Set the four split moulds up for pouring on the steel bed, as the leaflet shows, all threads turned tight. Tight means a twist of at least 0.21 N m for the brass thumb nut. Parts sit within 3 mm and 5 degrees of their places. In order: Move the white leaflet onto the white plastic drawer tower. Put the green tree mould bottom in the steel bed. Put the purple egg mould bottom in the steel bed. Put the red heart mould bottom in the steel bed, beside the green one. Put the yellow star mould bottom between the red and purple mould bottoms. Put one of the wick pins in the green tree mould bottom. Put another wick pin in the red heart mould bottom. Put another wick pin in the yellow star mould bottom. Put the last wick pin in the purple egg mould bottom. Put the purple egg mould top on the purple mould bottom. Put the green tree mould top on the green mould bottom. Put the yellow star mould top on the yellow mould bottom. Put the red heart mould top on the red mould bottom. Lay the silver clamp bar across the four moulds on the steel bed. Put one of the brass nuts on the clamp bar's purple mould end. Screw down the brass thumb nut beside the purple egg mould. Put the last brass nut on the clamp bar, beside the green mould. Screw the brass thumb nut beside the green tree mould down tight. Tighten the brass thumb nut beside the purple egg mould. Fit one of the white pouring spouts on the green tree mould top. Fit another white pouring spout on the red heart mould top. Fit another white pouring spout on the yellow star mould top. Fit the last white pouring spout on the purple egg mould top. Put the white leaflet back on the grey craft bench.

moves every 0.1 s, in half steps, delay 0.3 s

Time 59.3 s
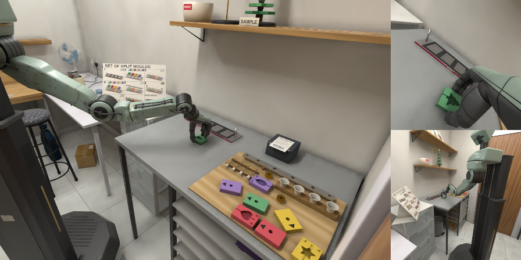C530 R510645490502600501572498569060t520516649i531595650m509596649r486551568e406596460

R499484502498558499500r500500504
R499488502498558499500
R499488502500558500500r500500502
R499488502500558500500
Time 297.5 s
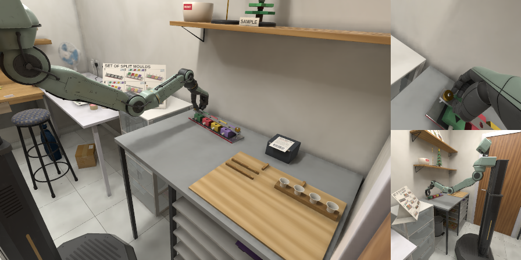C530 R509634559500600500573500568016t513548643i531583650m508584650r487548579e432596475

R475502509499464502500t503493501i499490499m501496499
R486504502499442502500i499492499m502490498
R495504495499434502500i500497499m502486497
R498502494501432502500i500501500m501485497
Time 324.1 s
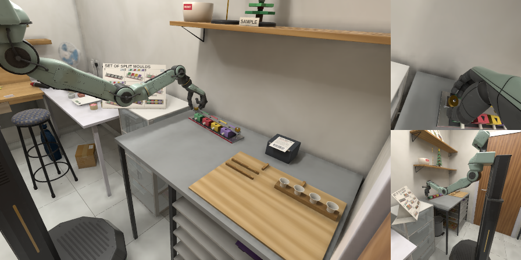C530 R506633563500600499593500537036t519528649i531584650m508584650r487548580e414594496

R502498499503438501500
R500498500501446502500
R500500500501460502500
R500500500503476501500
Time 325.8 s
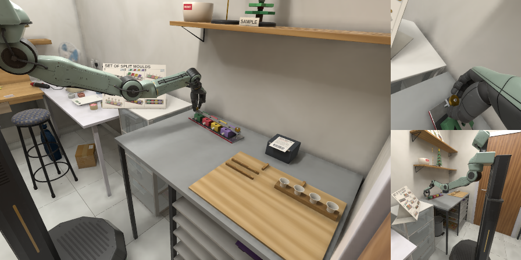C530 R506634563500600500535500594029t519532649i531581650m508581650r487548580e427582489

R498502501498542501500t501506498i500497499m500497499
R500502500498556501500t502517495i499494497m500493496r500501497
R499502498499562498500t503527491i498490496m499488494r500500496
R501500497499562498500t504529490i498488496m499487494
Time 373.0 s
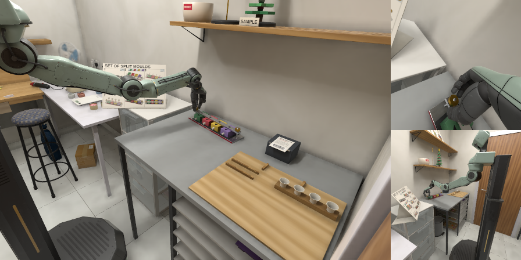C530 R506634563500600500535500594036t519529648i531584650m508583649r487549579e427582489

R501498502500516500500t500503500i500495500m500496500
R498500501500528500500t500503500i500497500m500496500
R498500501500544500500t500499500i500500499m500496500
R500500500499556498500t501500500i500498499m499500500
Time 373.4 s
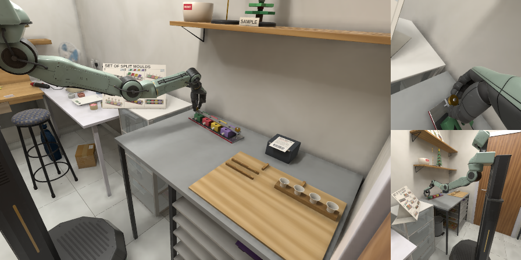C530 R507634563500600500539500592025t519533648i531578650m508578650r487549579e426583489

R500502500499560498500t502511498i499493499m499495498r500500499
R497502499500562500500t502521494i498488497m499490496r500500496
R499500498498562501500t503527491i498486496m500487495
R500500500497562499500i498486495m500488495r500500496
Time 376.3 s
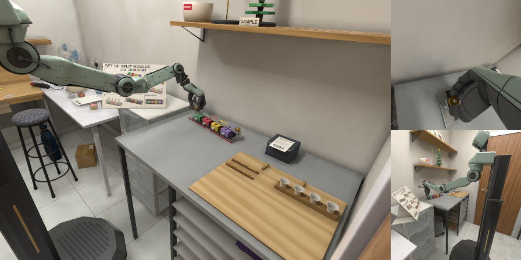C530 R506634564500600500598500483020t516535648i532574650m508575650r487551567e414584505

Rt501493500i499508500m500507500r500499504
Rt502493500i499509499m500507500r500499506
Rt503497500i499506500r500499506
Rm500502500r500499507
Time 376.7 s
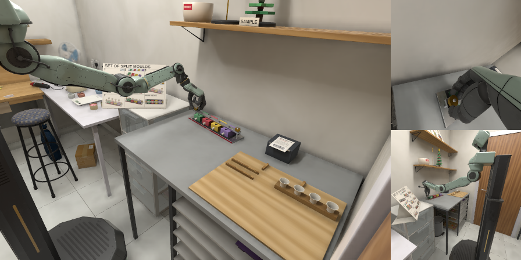C530 R506634563500600500598500482026t516532648i532577650m508578650r487551567e414584505

Rt501501500i500499500r500499506
Ri500499500r500499505
R500498500
R500498500500494500500
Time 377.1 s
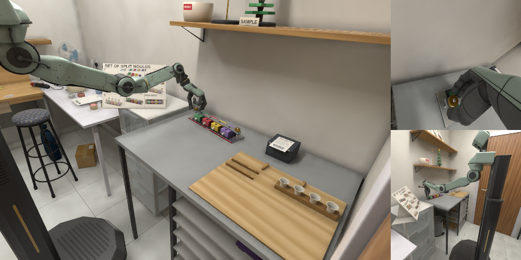C530 R506634563500600500598500482037t519528648i531585650m508584650r487549576e414584505

R500496500500474500500
R500496500500452500500
R499496498500438500500
R501498497500434500500
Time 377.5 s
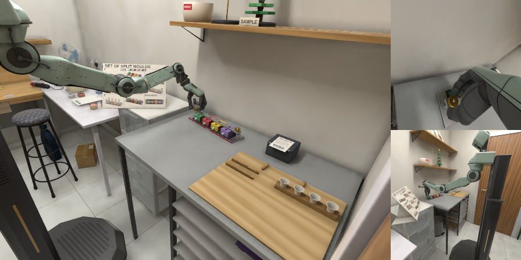C530 R506634563500600500599500486036t519528648i531584650m508584650r487549579e413584505

R502500499501432502500
R502500499501432502500
R502498499503434501500
R500498500503434501500
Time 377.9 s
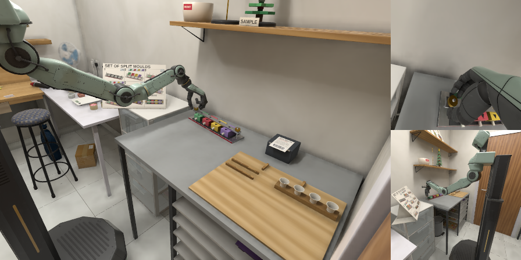C530 R506633563500600499595500532036t519528648i531584650m508584650r487549579e413594497

R500498500503434501500
R502500499503438501500
R502500499503446501500
R499500498503462501500
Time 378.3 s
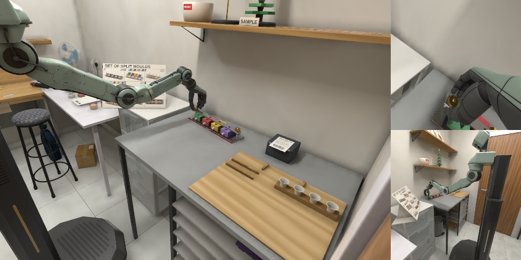C530 R506633563500600499567501574036t519528648i531584650m508584650r487549579e419593491

R499500498501478502500
R500502500501490502500
R500504500
hold
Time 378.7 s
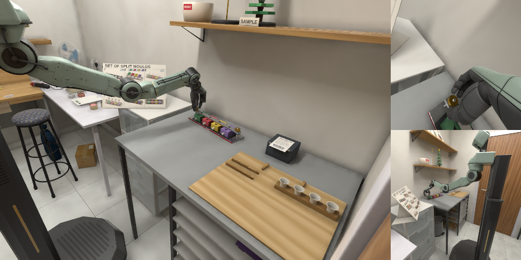C530 R506634563500600500537500593036t519528648i531584650m508584650r487549579e426584489

hold
hold
R498498501t500502500i500497500m500497500
R496498500500502500500t500504500i500495500m500495500
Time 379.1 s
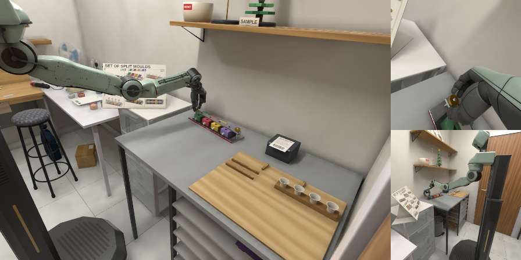C530 R506634563500600500535500594036t519528648i531584650m508584650r487549579e427582489

Rt500504500i500495500m500495500
R498500501500506500500t500504500i500495500m500495500
R500500500500516500500t500503500i500495500m500495500
R500500500500528500500t500503500i500495500m500499500
R500500500498542501500t500504501i499500500
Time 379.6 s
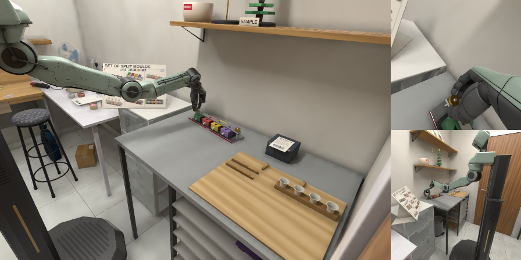C530 R506634563500600500536500593028t519532648i531579650m508579650r487549579e426583489

R499502498498556501500t500504500
R499500498499562498500t500501500
R497500499499562498500t501509497i499491498m500493497r500500499
R500500500499560498500t502518494i499485496m500488495r500500496
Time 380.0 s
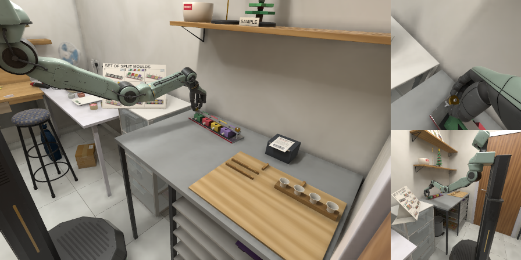C530 R506634563499600500559501581023t519535649i531577650m508579651r487549579e422589489

R502500499497562499500t503526491i498482495m499485494
R499500498498562501500t505526491i497485495r500500496
R499500498498562501500t508526491m499487495r500500497
R500500496497562499500r500500497
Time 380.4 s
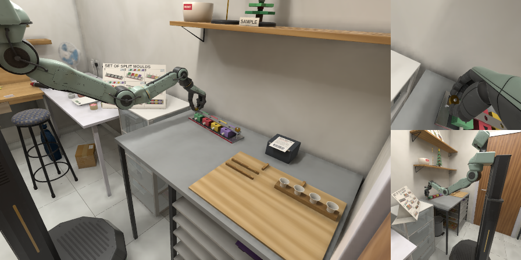C530 R506634563500600501589500545019t517537648i532575650m508577649r487549577e415596493

R500498496497558499500t511526491r500500497
R499498498497540499500t512526491r500501497
R499500498500520500500
R499498498500510500500t513526491i497485495m500490496r500501497
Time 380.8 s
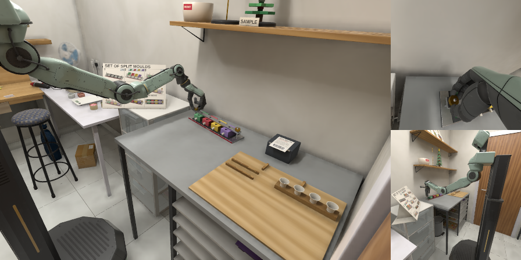C530 R506634563500600500600500501018t514538648i531575650m508576649r487549573e413591500

R499498498498508501500
R499500498500500500500
Rt514526491i496484495r499502499
hold
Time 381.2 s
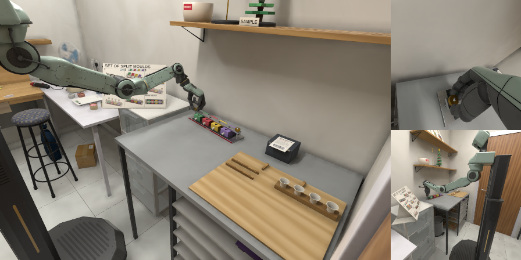C530 R506634563500600500599500486017t514538648i532575650m508575649r487550569e413586504

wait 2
Rt508522492i496487495m500491496
Rt503509498i498494499m500496499
Rt499500500i501500500m500501500
Rt500499500i500501500
hold
R500500500t501500500i499501500m500501500
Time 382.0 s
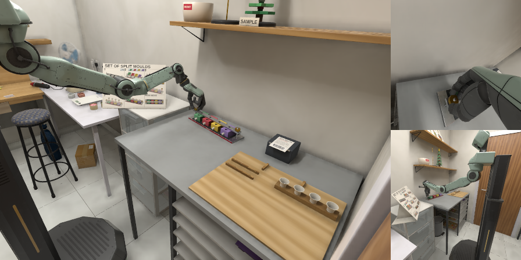C530 R506634563500600501599500487018t519538648i532575650m508575649r486552568e413587504

Rt500499500i500502500m500502500
Rt501494500i499507499m500507500r500499502
Rt501492500i499508499m500507500r500498506
Ri498506499m500504500r500499506
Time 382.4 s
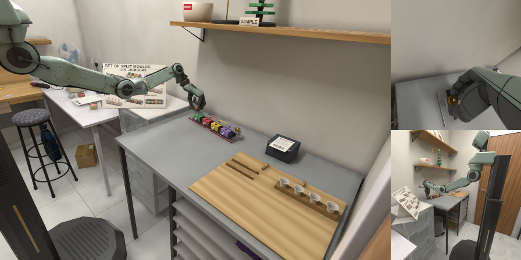C530 R506634563500600500599500486022t518536648i533577651m508577650r486552568e413586504

Rt500498500i499501500r501499507
Rr501499506
Rr500498505
hold
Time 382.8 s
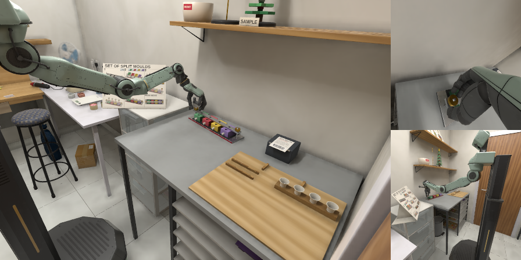C530 R506634563500600500599500486037t519528648i531585650m508584650r486550573e413586504

hold
R500496500500478500500
R500494500498456501500
R501496497498442501500
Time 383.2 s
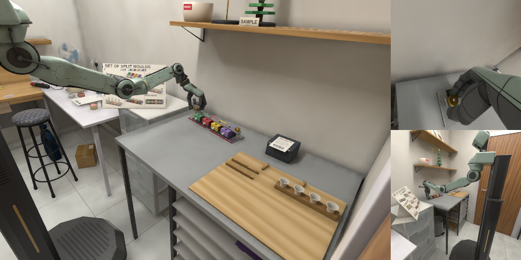C530 R506634563500600500599500486036t519529648i531584650m508583650r486548579e413586504

R502498499501434502500
R502500499503432501500
R501500497503434501500
R501498497503434501500
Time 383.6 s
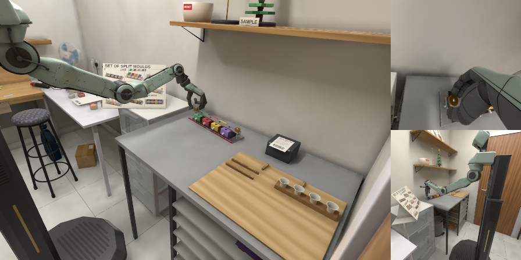C530 R506633563500600499599500514036t519529648i531584650m508583650r486548580e413592499

R500500500503434501500
R502500499502444499500
R502498499502458499500
R500500500503472501500
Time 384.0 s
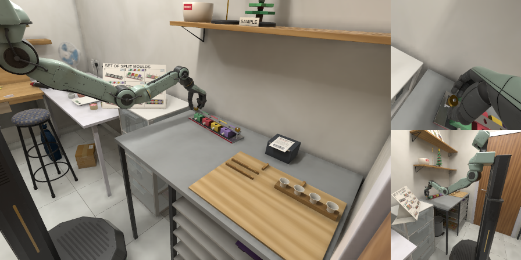C530 R506633563500600499579501561036t519529648i531584650m508583650r486548580e417594492

R500502500501484502500
R500504500501492502500
R500504500
hold
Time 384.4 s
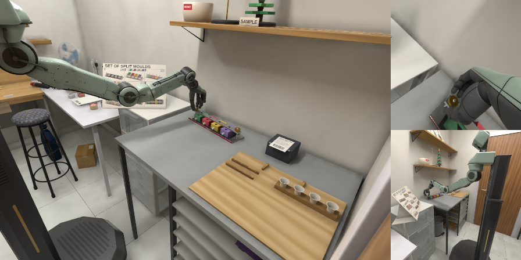C530 R506633563500600500555500584036t519529648i531584650m508583650r486548580e422590489

hold
hold
R500502500t500502500i500497500m500497500
R500502500500502500500t500504500i500495500m500496500
Rm500496500
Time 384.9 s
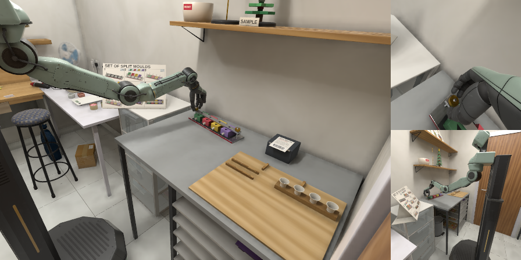C530 R506634563500600500552500586036t519529648i531584650m508583650r486548580e423588489

Rt500504500i500495500m500496500
R500500500500502500500t500503500i500495500m500496500
Rt500503500i500495500m500496500
R500500500500508500500t500500501i500498500m500499500
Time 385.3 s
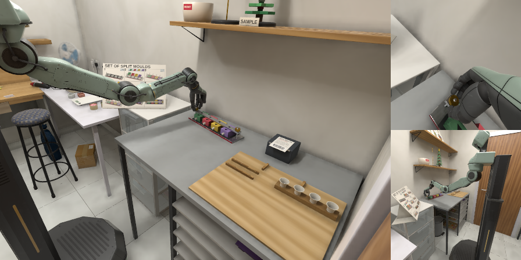C530 R506634563500600500552500585028t519532648i531579650m508579650r486548580e423589489

R500500500500516500500t501509498i499496499m500496499r500500499
R500500500499522498500t502519494i498492497m500492496r501500496
R498500501499528498500t503527490i498488495m500488494
R500498500500532500500t503525491i498488496m499488495r500500496
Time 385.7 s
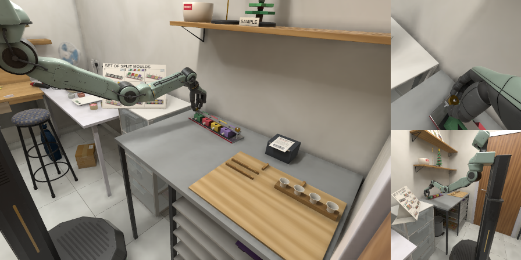C530 R506634563500600500556500583024t519533649i531576650m508577650r486548580e422589489

R500498500500532500500t504525491i498488496m499486494r500500497
R500498500500532500500r500500497
R502498499500532500500t507525492r500501497
R502498499497532499500m500486495r500501497
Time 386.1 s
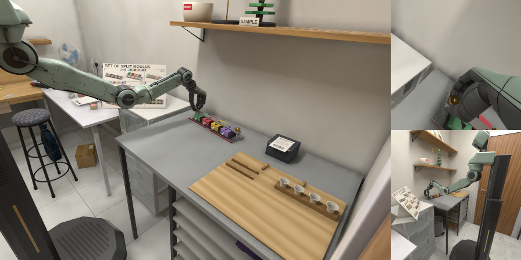C530 R506634563500600500573500569019t517537648i531574649m508577649r487548575e419593490

R501498497497532499500
R501498497500524500500t511525492r500501497
R503498497500516500500
R503498497497512499500
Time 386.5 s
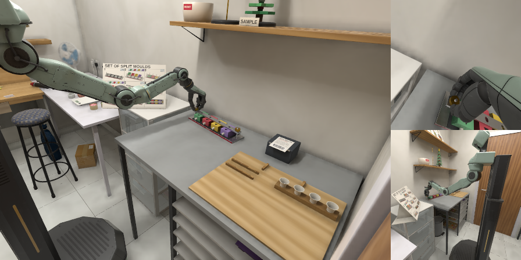C530 R506634564500600500587500550018t514538647i531573649m508577649r487549571e416595493

R503498497497512499500t513525492m499485494r500502499
R503498497500512500500
R502498495500514500500
R502498495500522500500t514525491r500500499
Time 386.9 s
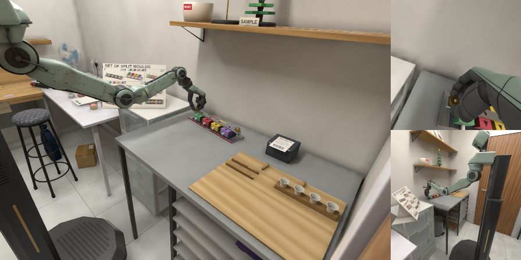C530 R506634564500600500592500539018t514538647i531572649m508577650r487550569e414595495

R502498495500530500500
R502498495498534501500
R502498495498532501500
R502498495500526500500
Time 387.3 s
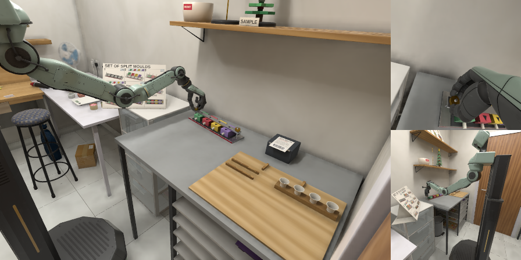C530 R506634564500600501596500527018t516537648i531573649m508576650r487552567e413595496

R499498498500492500500
Rt513526491
hold
hold
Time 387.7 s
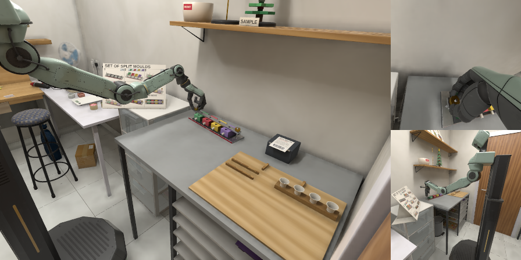C530 R506634564500600501599500511018t516537648i531572649m508577650r487551567e413592500

hold
Rt507516495i498493498m500491496
Rt501503500i500499500m500498500
Rt500499500i500501500m500501500
